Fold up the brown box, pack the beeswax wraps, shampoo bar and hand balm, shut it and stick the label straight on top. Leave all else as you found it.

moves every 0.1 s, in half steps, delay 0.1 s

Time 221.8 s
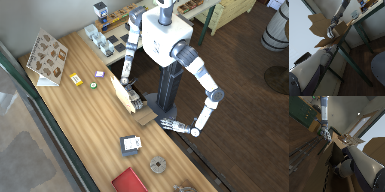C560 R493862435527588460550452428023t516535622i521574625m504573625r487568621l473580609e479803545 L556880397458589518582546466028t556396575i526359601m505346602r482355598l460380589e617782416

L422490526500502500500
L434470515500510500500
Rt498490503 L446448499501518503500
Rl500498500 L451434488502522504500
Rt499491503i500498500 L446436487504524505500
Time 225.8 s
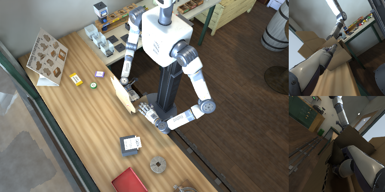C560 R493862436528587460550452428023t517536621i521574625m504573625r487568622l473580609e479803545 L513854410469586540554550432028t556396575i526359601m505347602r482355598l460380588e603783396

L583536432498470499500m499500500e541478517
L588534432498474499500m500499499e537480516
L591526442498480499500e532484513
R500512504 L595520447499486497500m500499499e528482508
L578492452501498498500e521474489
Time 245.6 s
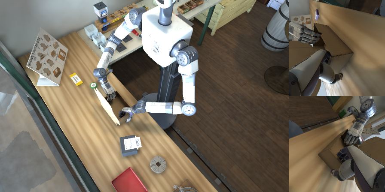C560 R435853451486598485574500432037t516521624i521574625m504573625r487572621l473575609e447790548 L468858403465580451561480423036t515478624i521426625m504427625r487427621l473425609e575794397

hold
hold
R500496500500502500500 L500496500501498498500
R498474499497514501500 L501476498512494496500
R498450499495528504500 L503452499527492491500
R497438501495536504500 L504436500535490489500
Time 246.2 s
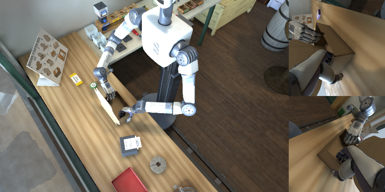C560 R434850451484598485570500428037t515521624i521573625m504573625r487573621l473575609e447790549 L468856403468583455562482424036t515479624i521428625m504427626r487427621l472425609e575794396

R496440507496538502500 L506436502536490487500
R487454520500542496500 L507440500534488488500
R478470536502548489500 L510444495534484488500
R470482547503550483500 L520454484531474489500e520490491
R469488554505550482500 L531468470527462491500
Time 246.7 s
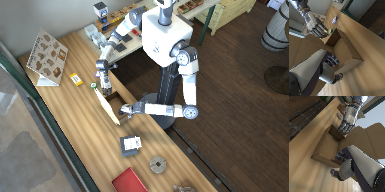C560 R431838456483598491539498408037t515521624i521573625m504573625r487573621l473575609e450788558 L470841404480596479570498428036t515479624i521428625m504427626r487427621l472425609e575789388

R469488554505550482500e526494538 L542480460523454491500
R470490555505550482500 L547486456518450490500
R469490554505550482500 L547490452516448489500
R471492550506546483500 L546490453517448492500
R481494530503530488500 L544490452517450492500
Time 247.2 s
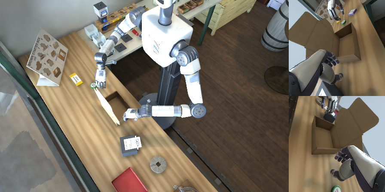C560 R424835470497600499497499400037t515521624i521573625m504573625r487573621l473575609e456786568 L481836394494599492593502462036t515479624i521428625m504427626r487427621l472425609e586786389

R493498512 L541490457515454491500
L528494470510470492500
L512498489504486498500
hold
hold
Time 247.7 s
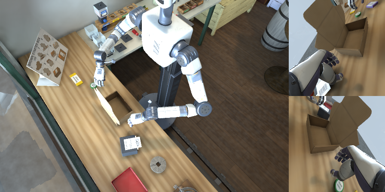C560 R423835472501600500488500401037t515521624i521573625m504573625r487573621l473575609e457785571 L489835388500600500599500489036t515479624i521428625m504427626r487427621l472425609e594784391

hold
hold
R500500500
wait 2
R464506515500512500500t500493501i500506501m500507500r500507500l500507500
R428512532500524500500t500481500i500518500m500517500r500515501l500517499
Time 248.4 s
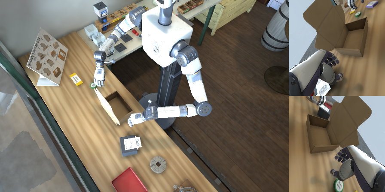C560 R422835473501600500488500401038t515521624i521573625m504573625r487574621l473575609e457785571 L489835388500600500599500488036t515479624i521428625m504427626r487427621l472425609e594784391

R398516545499532502500t500479500i500520500m500517500r500516501l500519497
R393516546499534502500m500515500r500515500
R389518548499534502500
R390518547500534500500e489504484
R390518547500536500500l499503499
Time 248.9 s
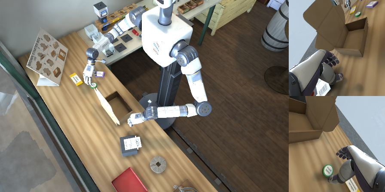C560 R397839484500600499461499408080t515499624i521594625m504594626r487594622l473593608e455784571 L489835388500600500599500488036t515479624i521428625m504427626r487427621l472425609e594784391

R390516547499536502500
R389518548501536503500
R389520548501534503500
R390522547502534501500
R400530543500532500500
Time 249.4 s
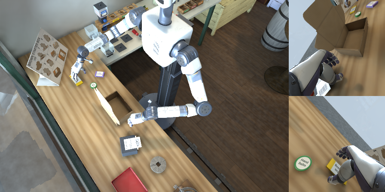C560 R369844495500600499435499424081t515499624i521594625m504594626r487595622l472596607e450785564 L489835388500600500599500488036t515479624i521428625m504427626r487427621l472425609e594784391

R432552528499524502500
R467570515501512503500
R493554503
R498522499
hold
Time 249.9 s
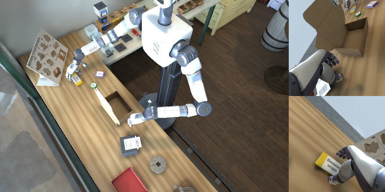C560 R357855500499600499425499434081t515499624i521594625m504594626r487595622l472596607e445786554 L489835388500600500599500488036t515479624i521428625m504427626r487427621l472425609e594784391

R500500500
hold
R500508500
R498524499
R499536497
R498538499
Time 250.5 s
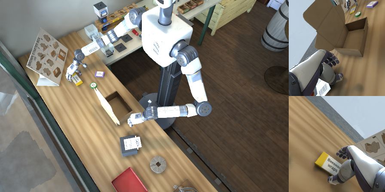C560 R357857500499600499425499433081t515499624i521594625m504594626r487595622l472596607e445787553 L489835388500600500599500488036t515479624i521428625m504427626r487427621l472425609e594784391

R500528500500502500500
R500514500
hold
hold
Rt500507500i500494500m500496499r500495500l500496502
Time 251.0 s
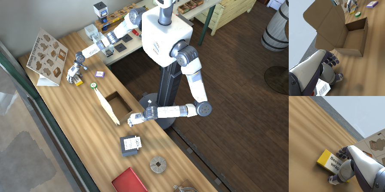C560 R357863500499600499425499434081t515499624i521594625m504594626r487595622l472596607e444788550 L489835388500600500599500488036t515479624i521428625m504427626r487427621l472425609e594784391

hold
Rt500507500m500495500r500495500
Rt499506500i500495500m500495500r500495500l500497501
Rt499506500i500495500m500495500r500495500l500493501
Rt500506500i500495500m500495500r500495500l500493501
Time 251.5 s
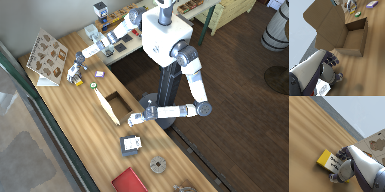C560 R357863500499600499425499434065t515507624i521586625m504588625r487588622l472591609e444788550 L489835388500600500599500488036t515479624i521428625m504427626r487427621l472425609e594784391

Rt500505500i500495500m500495500r500495500l500494500
Rt500504500i500495500m500495500r500495500l500495500
Rt500499500i501500500m500495500r500495500l500495500
Rt500499500m500495500r500495500l500495500
Rt500502500i500499500m500501500r500496500l500497500
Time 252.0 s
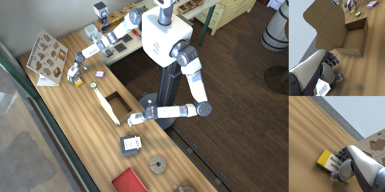C560 R357863500499600499425499434056t515510624i521582625m504581625r487581622l473581609e444788550 L489835388500600500599500488036t515479624i521428625m504427626r487427621l472425609e594784391

Rt500508500i500496500m500501500l500499500
Rt500514499i500494500m501500500r500499500
Ri500494500m500497500r500498500
Rt500513499i500493500l500499500
Rt500512499m500496499
Rr501497499
hold
Rm500497500
R500494500
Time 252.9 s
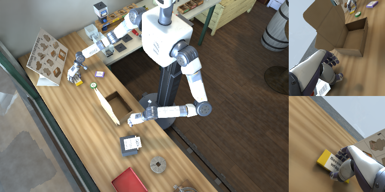C560 R357863500499600499425499434054t515512624i521581626m504581625r488579621l473578609e444788550 L489835388500600500599500488036t515479624i521428625m504427626r487427621l472425609e594784391

R500462500
R503428499
R521406492
R547410482 L502500501
R574434469
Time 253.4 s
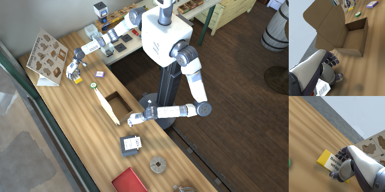C560 R359849499499600499425498434054t515512624i521581626m504581625r488579621l473578609e445786556 L489835388500600500599500488036t515479624i521428625m504427626r487427621l472425609e594784391

R594462460
R607482454
R609486455e565530510
R609488455498502499500e564530503
R609488455e565528498
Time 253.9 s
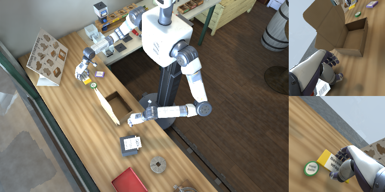C560 R384841489499600499425498434054t515512624i521581626m504581625r488579621l473578609e458790564 L489835388500600500599500488036t515479624i521428625m504427626r487427621l472425609e594784391

R608488452
R608488452
R606488451501500498500
R603488449
R599490437
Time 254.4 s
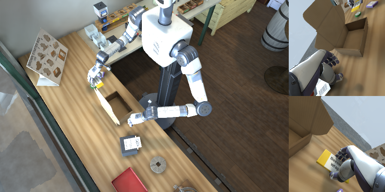C560 R410838478499600499424498435054t515512624i521581626m504581625r488579621l473578609e474796563 L489835388500600500599500488036t515479624i521428625m504427626r487427621l472425609e594784391

R593494428
R585496419500500500500
R577498412
R568498403e518522426
R564500399e481514436
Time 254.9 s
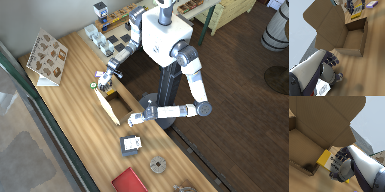C560 R432836459499600499424498436054t515512624i521581626m504581625r488579621l473578609e487803550 L489835388500600500599500488036t515479624i521428625m504427626r487427621l472425609e594784391

R561500399e454506442
R562502402e443502440
R562508402e443500433
R558520409e443496433
R543554432e459494453
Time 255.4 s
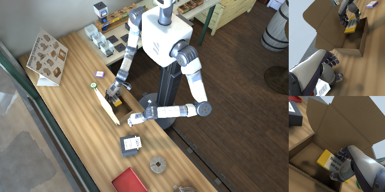C560 R448837434499600499424498436054t515512624i521581626m504581625r488579621l473578609e478805534 L489835388500600500599500488036t515479624i521428625m504427626r487427621l472425609e594784391

R523586463e487496475
R509602486e507500493
R502592497r499498500e511502498
R502570501
R502544501
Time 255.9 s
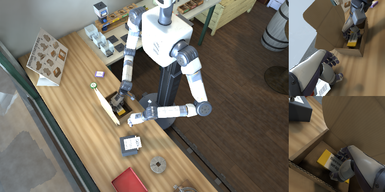C560 R452858426499600499424499435054t515512624i521581626m504581625r487579621l473578609e475804527 L489835388500600500599500488036t515479624i521428625m504427626r487427621l472425609e594784391

R500520500
hold
R499500502
hold
hold
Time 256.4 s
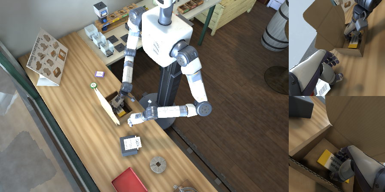C560 R452862427499600499424499435054t515512624i521581626m504581625r487579621l473578609e475805526 L489835388500600500599500488036t515479624i521428625m504427626r487427621l472425609e594784391

hold
Rt500509499i500495499m500498499
Rt500503500i500498500m500499500r500499500
Rt500499500i500501500m500501500r500501500l500501500
Rt500497500i500503500m500503500r500504500l500504500
Rt500495500i500505500m500505500r500506500l500505500
Rt500493500i500507500m500507500r500509500l500511500
Rt500495500i500504500m500505500
Rt500498500r501504500
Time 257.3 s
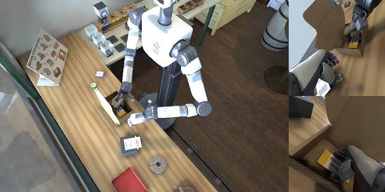C560 R452862427499600499424499435064t515507624i521587626m504586625r487585622l473585610e475805527 L489835388500600500599500488036t515479624i521428625m504427626r487427621l472425609e594784391

Rl500501500
hold
R500494500
R500462500l500501500
R500422500
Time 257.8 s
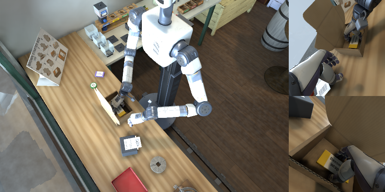C560 R452861427499600499424499435069t515505624i521588626m504589625r488589622l473590609e475805527 L489835388500600500599500488036t515479624i521428625m504427626r487427621l472425609e594784391

R497394505e483496504
R490392515e477496509
R470424547e471492538
R451460578e469486572
R439488601e465478596
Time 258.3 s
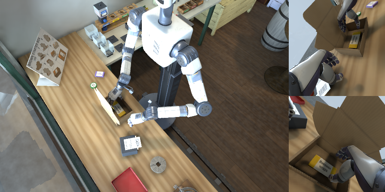C560 R449839432499600499424498435069t515505624i521588626m504589625r488589622l473590609e471804530 L489835388500600500599500488036t515479624i521428625m504427626r487427621l472425609e594784391

R436498606e465472604
R437502604e467464605
R435500603e467454605
R437502604500496500500
R440504606500488500500t500497500i500504500m500504500r500504500l499504498
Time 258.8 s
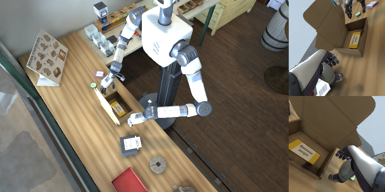C560 R433838458499600499424498435069t515505624i521588626m504589625r488589622l473590609e463796555 L489835388500600500599500488036t515479624i521428625m504427626r487427621l472425609e594784391

R443508609500478500500
R448512609500466500500t500497500r500503500
R452516609501456498500
R456516607501448498500
R462514594500452500500
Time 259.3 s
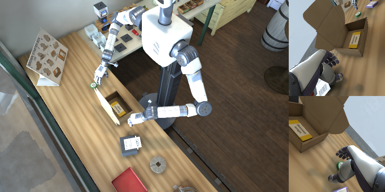C560 R420841485500600499444499417075t515502624i521592626m504592625r488593622l473590609e451772582 L489835388500600500599500488036t515479624i521428625m504427626r487427621l472425609e594784391

R467512579500458500500
R474512567500462500500
R477510559500468500500
R482510548500476500500
R485510538500482500500
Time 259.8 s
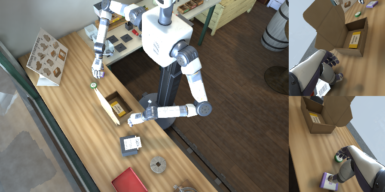C560 R412844503500600499475499403076t515502624i521592626m504592625r488593622l473590609e438745588 L489835388500600500599500488036t515479624i521428625m504427626r487427621l472425609e594784391

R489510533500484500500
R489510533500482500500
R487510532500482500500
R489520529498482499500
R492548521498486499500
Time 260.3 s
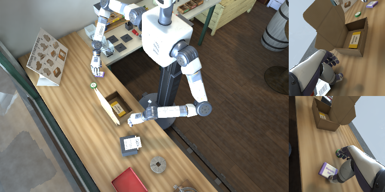C560 R409846512499600499489499401076t515502624i521592626m504592625r488593622l473590609e436741588 L489835388500600500599500488036t515479624i521428625m504427626r487427621l472425609e594784391

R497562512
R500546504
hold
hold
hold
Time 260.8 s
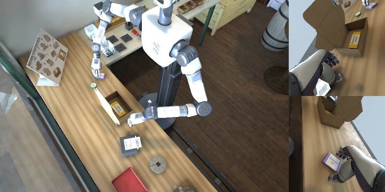C560 R408856514500600498493498400076t515502624i521592626m504592625r488593622l473590609e439750587 L489835388500600500599500488036t515479624i521428625m504427626r487427621l472425609e594784391

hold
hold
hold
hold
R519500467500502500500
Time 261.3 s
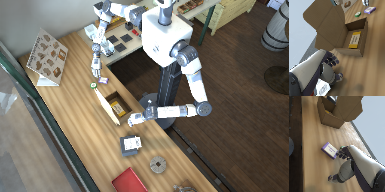C560 R408856514500600498493498400076t515502624i521592626m504592625r488593622l473590609e439750587 L489835388500600500599500488036t515479624i521428625m504427626r487427621l472425609e594784391

R536500435500506500500
R545500422500508500500e478510474
R539498430500508500500e484516476
R532498445500508500500
R515498472
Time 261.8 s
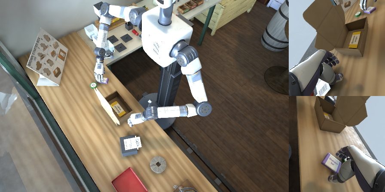C560 R416855500500600498489498401076t515502624i521592626m504592625r488593622l473590609e435752582 L489835388500600500599500488036t515479624i521428625m504427626r487427621l472425609e594784391

hold
R499500502
hold
R500502500
R498514499
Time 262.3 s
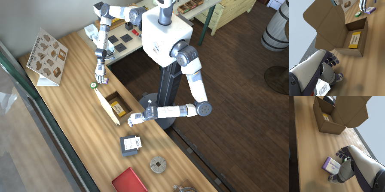C560 R417855498500600498487498401076t515502624i521592626m504592625r488593622l473590609e436754581 L489835388500600500599500488036t515479624i521428625m504427626r487427621l472425609e594784391

R496528500
R496536500
R497536501
R499524502
R500510500
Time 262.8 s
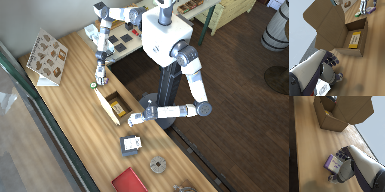C560 R417862498500600499487499401076t515502624i521592626m504592625r488593622l473590609e435757579 L489835388500600500599500488036t515479624i521428625m504427626r487427621l472425609e594784391

hold
Rt500505500i500496500m500495500r500495500l500497500
Rl500496500
Rt500505500i500496500m500495500r500495500l499497500
Rt500505500i500496500m500495500r500495500l499500499
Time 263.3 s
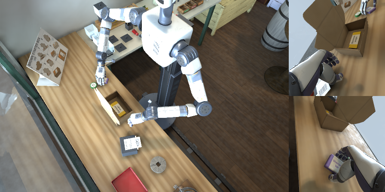C560 R417863497500600498487498401068t515506624i521589626m504588625r488588622l474584610e435758578 L489835388500600500599500488036t515479624i521428625m504427626r487427621l472425609e594784391

Rt500505500i500496500m500495500r500495500l499502499
Rt500505500i500496500m500495500r500495500l499503498
Rt500505500i500496500m500495500r500495500l499508498
Rt500504500i500496500m500495500r500495500
Rt500504500i500495500m500495500r500495500
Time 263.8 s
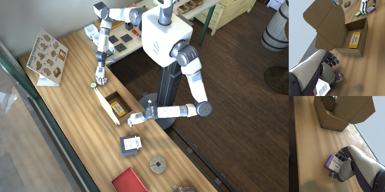C560 R417863498500600499487498401055t515512624i521583626m504581625r488581622l473586610e435758578 L489835388500600500599500488036t515479624i521428625m504427626r487427621l472425609e594784391

Rt500504500i500495500m500495500r500495500
Rt500499500i500495500m500498500r500495500
Ri500495500m500500499r500495500
Rt500504500i500499500m500499500r499500500
Rt500511499i500498499m500498499r499500500
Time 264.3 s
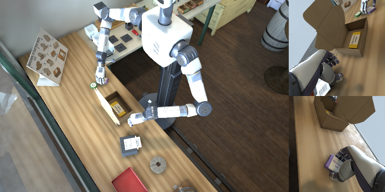C560 R417863498500600499487498401051t516512624i521577626m504577625r488575622l473590609e435758578 L489835388500600500599500488036t515479624i521428625m504427626r487427621l472425609e594784391

Rt500516498i500497499m500497499r500499500
Rt500513498m500497499r501499500
Ri499494499m500495499r501498500
hold
Rr500498499
Ri500494500
R500482500
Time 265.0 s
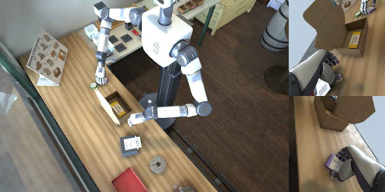C560 R417863498500600499487498401048t516515624i521578625m503577625r488576622l472590609e435758578 L489835388500600500599500488036t515479624i521428625m504427626r487427621l472425609e594784391

R500444500
R502418494500506500500
R506412480501518498500e521478534
R511424467501526498500
R514440452500540500500
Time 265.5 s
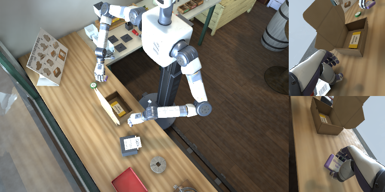C560 R417850496500600499482499402048t516515624i521578626m503577625r487576621l472590609e437752584 L489835388500600500599500488036t515479624i521428625m504427626r487427621l472425609e594784391

R514458436500552500500
R518472426500560500500
R521476418499562502500
R532478409499558502500t499512499m501496500r500499500
R542480396499550502500
